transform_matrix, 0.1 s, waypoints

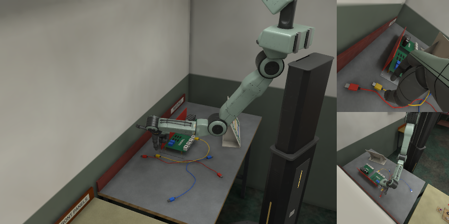R 565 289 102, 7 3 -100, 37 -93 0, 16, tips 19 31 149, 20 80 150, 8 52 90, -13 48 80. Base. Camera -716 1316 1221, 67 -57 -48, -66 -75 -1
matrix: 0.927 0.368 0.069 0.565 0.367 -0.930 0.027 0.289 0.074 0.000 -0.997 0.102; gripper: 0.016; thumb: 0.019 0.031 0.149; index: 0.020 0.080 0.150; middle: 0.008 0.052 0.090; ring: -0.013 0.048 0.080
base: 0.000 0.000 0.000

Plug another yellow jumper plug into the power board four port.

matrix: 0.963 0.257 0.079 0.569 0.257 -0.966 0.017 0.297 0.081 0.004 -0.997 0.065; thumb: 0.020 0.031 0.149; index: 0.020 0.081 0.150; middle: 0.008 0.052 0.089; ring: -0.013 0.048 0.079
base: 0.001 0.000 0.000
